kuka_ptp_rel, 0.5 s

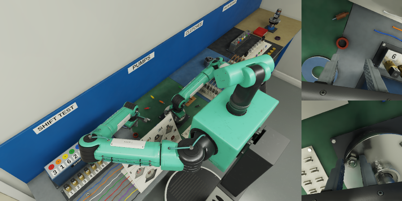R joints 64 34 -102 115 -122 77 3, 413 -98 77, 0 0 -100, 100 -9 0, 27. L joints 88 42 -114 108 -100 67 -99, 527 200 159, 0 1 -100, -22 98 1, 45. Torso joints 837. Base. Camera -68 572 1273, 47 -42 -77, -69 -73 -2

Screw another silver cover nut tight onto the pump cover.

R: PTP_REL {A1 -1.57, A2 0.27, A3 1.77, A4 -0.06, A5 -0.58, A6 1.17, A7 8.27}
R: GRIP(0.2)
